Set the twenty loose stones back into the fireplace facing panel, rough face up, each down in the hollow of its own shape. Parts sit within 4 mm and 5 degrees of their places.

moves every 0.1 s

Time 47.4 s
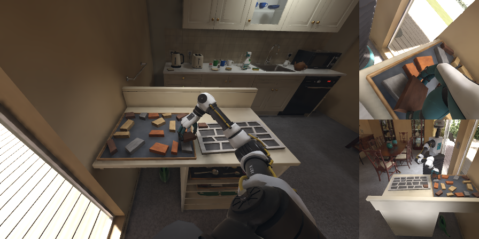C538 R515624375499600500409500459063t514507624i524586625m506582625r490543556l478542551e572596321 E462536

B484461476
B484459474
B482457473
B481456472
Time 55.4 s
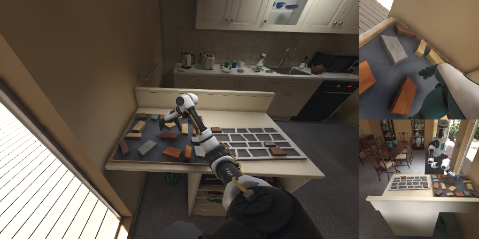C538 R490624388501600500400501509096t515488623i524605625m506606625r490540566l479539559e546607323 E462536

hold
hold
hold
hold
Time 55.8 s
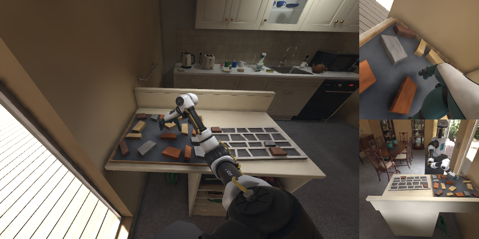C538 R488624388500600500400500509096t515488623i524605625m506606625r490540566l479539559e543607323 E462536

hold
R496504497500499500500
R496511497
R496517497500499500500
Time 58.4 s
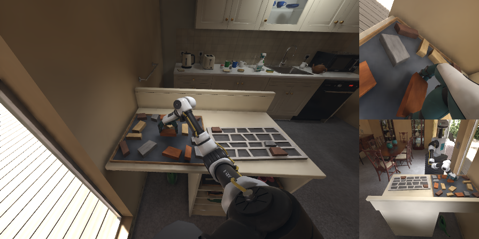C538 R487627387500600500400500510084t515499625i524599625m506595625r490540559l479540554e542609321 E462536

R520486507500520500500
R528491509500527499500l500501498
R534494510500532500500m499478498r499501499
R537496511500536500500
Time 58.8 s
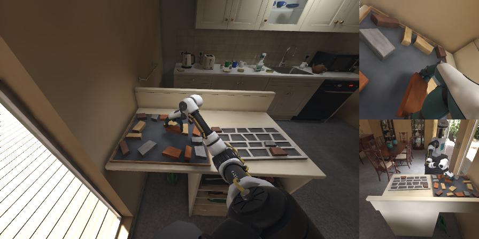C538 R497624391500600500409501542084t515499625i524599625m506595625r490541557l479541552e554608319 E462536

R538498511500537500500
R538498510500537500500r500501499l500501499
R539498510500537499500
R540497509500537499500
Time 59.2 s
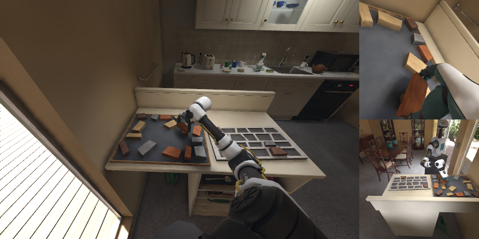C538 R512624396500600499441501581084t515499625i523599625m506595625r490542556l478542551e568606315 E462536

R540497508500537500500
R541498507501537500500
R541498507500537500500
R541498506500537499500
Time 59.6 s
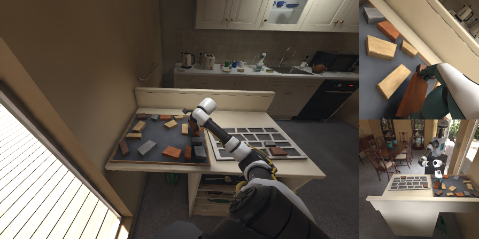C538 R528624400500600500488500599084t515499625i523599625m506595625r490542556l478542551e576602313 E462536

R542497506500537499500
R542497505500537499500
R544497504500537500500
R543498503500537500500
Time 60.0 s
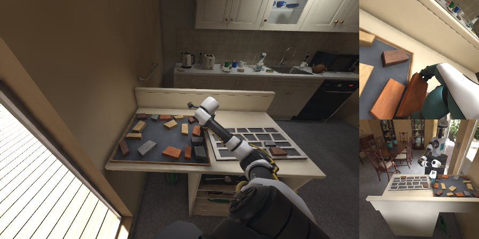C538 R545624403499600500538501592084t515499625i523599625m506595625r490542556l478542551e576601313 E462536

R545498503500537499500
R544498502500536499500
R545497501500536500500
R545497500500537500500
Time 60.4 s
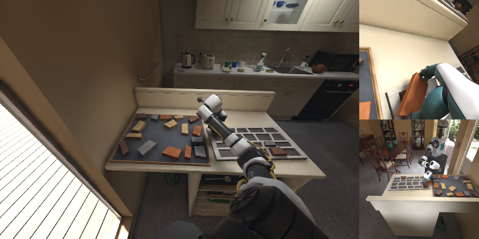C538 R563624404499600500578500562084t515499625i523599625m506595625r490542556l478542551e574600316 E462536

R546497500500537500500
R544498499499535499500
R541498499499531499500
R532498498500525500500
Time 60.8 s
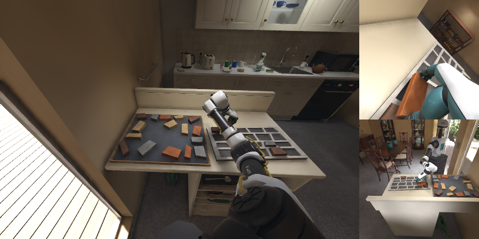C538 R581624405499600499598501519084t515499625i523599625m506595625r490542556l478542551e567597322 E462536

R521498497500517500500t502548494m501479498r500501500
R511497497500510499500
R504497498
hold
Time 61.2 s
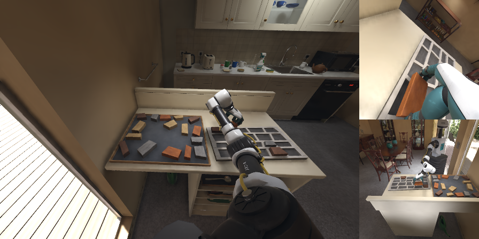C538 R587624405500600500600500502084t515499625i524599625m507595625r490543556l478542551e564595325 E462536

hold
R502503498500501500500
R503509499500502500500
R503514500
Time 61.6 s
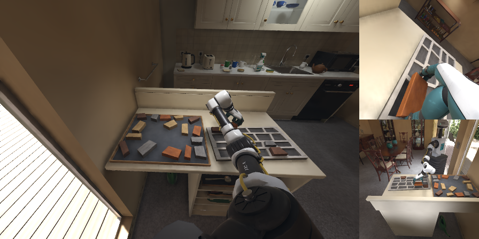C538 R588626405500600499600500501084t514499625i524599625m507595625r490543556l478542551e563595325 E462536

R502516500501501500500
R500515498
R499512497
R500508498
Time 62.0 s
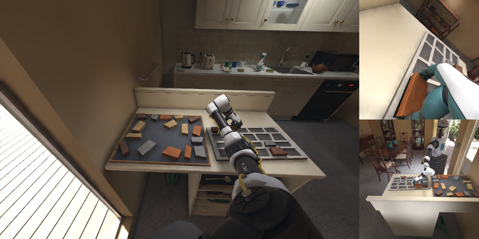C538 R588633405500600500600500500084t514499625i524599625m507595625r490543556l478542551e562597324 E462536

R500506498t504547494i498471501m499478498
R500505498
R500505498
R500503498
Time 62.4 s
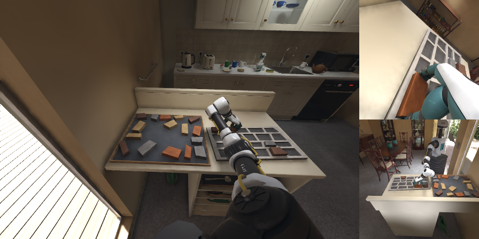C538 R589636405500600500600500500084t515498625i524599625m506595625r490543556l478542551e562598324 E462536

hold
hold
Rt502525501i499486502m500489500
Rt499500500i500499500m500499500
Rt500498500i500502500m500502500
